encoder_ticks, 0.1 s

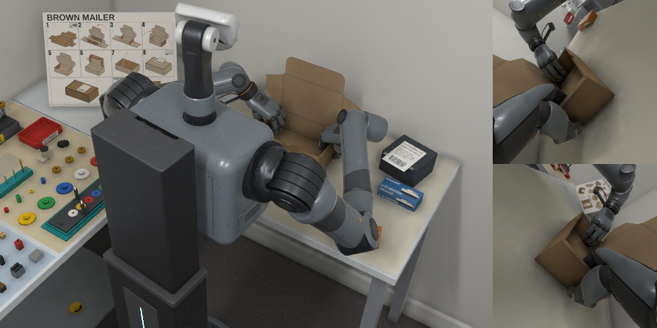R joints 27 22 -27 94 60 -71 -62, 588 -44 825, 27 8 -96, -3 100 7, 6, tips 17 36 123, 24 57 124, 6 60 125, -14 61 121. L joints 21 48 -29 104 75 -58 -57, 569 172 824, 29 -3 -96, -13 99 -7, 6, tips 16 -37 122, 25 -58 123, 6 -60 124, -14 -61 121. Torso joints 649. Base. Camera -689 -660 2035, 60 44 -67, 61 -79 2
2359,2298,1743,3113,2727,1239,1348,6,17,36,123,24,57,124,6,60,125,-14,61,121,2281,2594,1720,3234,2897,1391,1397,6,16,-37,122,25,-58,123,6,-60,124,-14,-61,121,649,0,0,2048

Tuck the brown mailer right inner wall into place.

2327,2300,1730,3165,2701,1241,1381,0,18,45,121,24,53,123,6,59,124,-14,60,121,2242,2619,1736,3275,2902,1396,1400,0,17,-45,120,25,-55,122,6,-59,124,-14,-60,121,649,0,0,2048
